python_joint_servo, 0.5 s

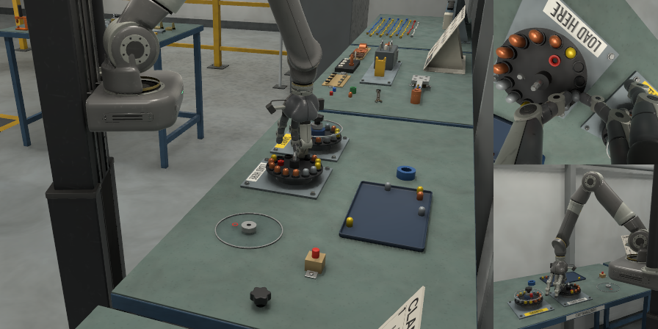R joints -19 36 -3 121 5 27 -104, 489 140 65, -1 5 -100, -22 97 5, 11, tips 0 -19 175, 30 95 176, 0 16 177, -30 97 176. Torso joints 873. Base. Camera 316 -1314 666, 1 91 -41, 100 -2 0
arm.servo_j([-0.328, 0.633, -0.049, 2.109, 0.088, 0.467, -1.810])
arm.gripper.move(0.011)
arm.move_thumb(0.000, -0.019, 0.175)
arm.move_index(0.030, 0.095, 0.176)
arm.move_middle(0.000, 0.016, 0.177)
arm.move_ring(-0.030, 0.097, 0.176)
torso.move(0.873)
base.move(0.000, 0.000, 0.000)

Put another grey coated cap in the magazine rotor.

arm.servo_j([-0.338, 0.600, -0.065, 2.115, 0.087, 0.500, -1.824])
arm.gripper.move(0.032)
arm.move_thumb(0.000, -0.030, 0.175)
arm.move_index(0.030, 0.110, 0.168)
arm.move_middle(0.000, 0.026, 0.178)
arm.move_ring(-0.030, 0.114, 0.166)
